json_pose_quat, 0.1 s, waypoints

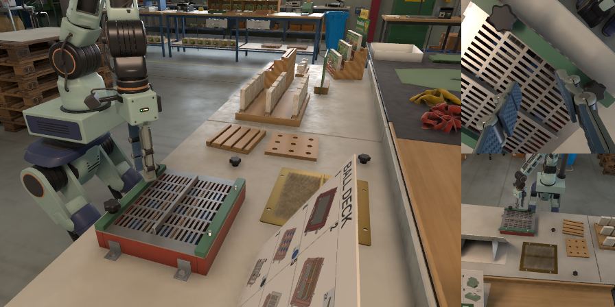R 376 -228 132, 0 -1 -100, -81 59 -1, 48. Base. Camera 767 -768 500, -28 84 -46, 95 32 0
{"arm": {"position": [0.376, -0.228, 0.132], "rotation": [0.002, 0.455, -0.891, 0.004], "gripper": 0.048}, "base": [0.000, 0.000, 0.000]}

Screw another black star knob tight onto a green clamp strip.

{"arm": {"position": [0.406, -0.155, 0.131], "rotation": [0.001, 0.720, -0.694, 0.001]}, "base": [-0.001, 0.001, 0.000]}
